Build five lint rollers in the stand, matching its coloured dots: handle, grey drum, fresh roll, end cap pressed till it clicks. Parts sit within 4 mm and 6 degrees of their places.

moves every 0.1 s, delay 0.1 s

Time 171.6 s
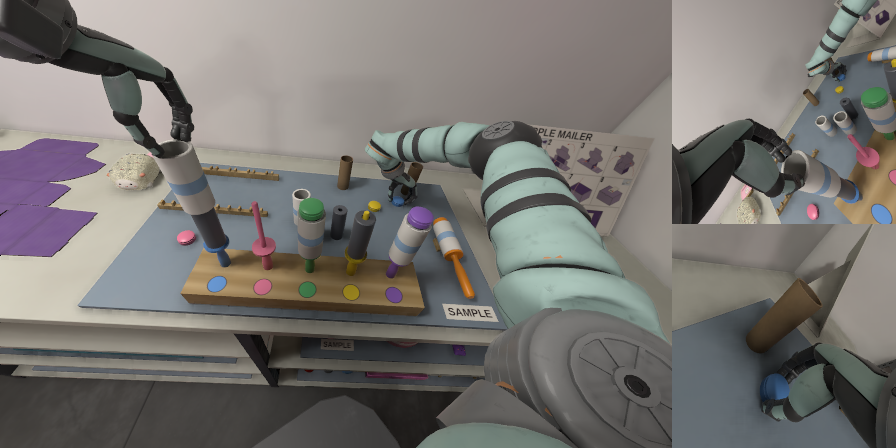C546 R560612390500600500600500499033t513517605i518563605m504563605e568536330 L452536317501600503473503404027t513480605i518441605m503441605e395512242 E471537

L500505499
L499510499
L499515499
L499520499
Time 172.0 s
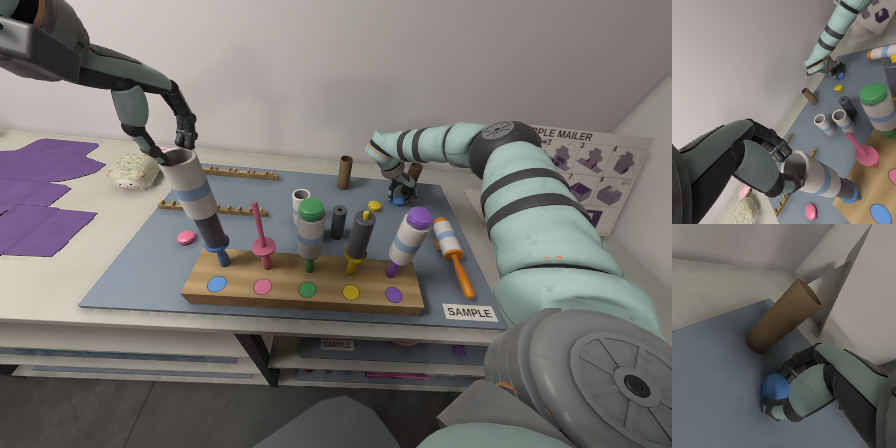C546 R560612390500600500600500499033t513517605i518563605m504563605e567536330 L452539317501600503473503404027t512480605i518441605m503441605e394513242 E471537

L500523498
L499525498
L499526499
L499526499
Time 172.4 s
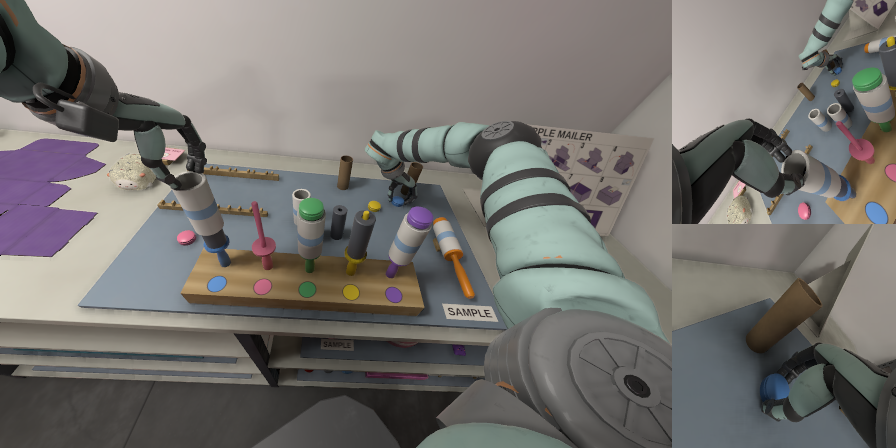C546 R560612390500600500600500499033t513517605i518563605m504563605e567536330 L452549317500600503473503404027t512480604i518441605m503441605e392518242 E471537

L499523499500500500500t501501500
L500518498
L500512498
L500506498t501500500
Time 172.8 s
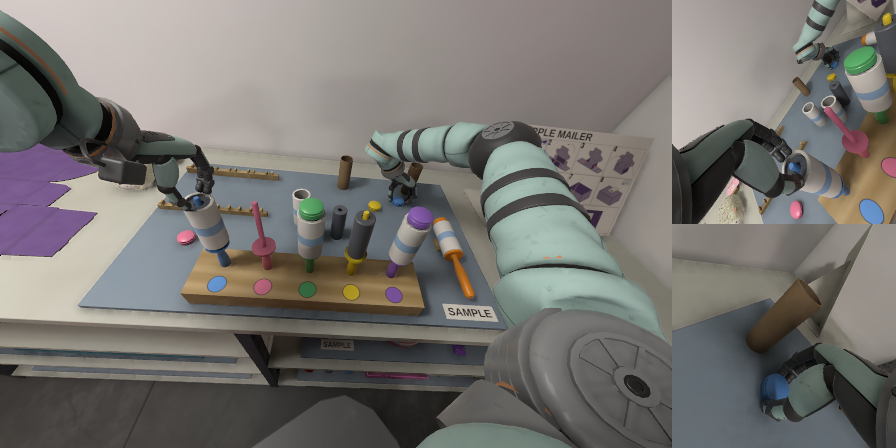C546 R560612390500600500600500499033t513517605i518563605m504563605e567536330 L452558317500600502473502404027t512481604i518441605m503441605e391523243 E471537

hold
L499501499
hold
hold
R499490498t500506499 L500491498
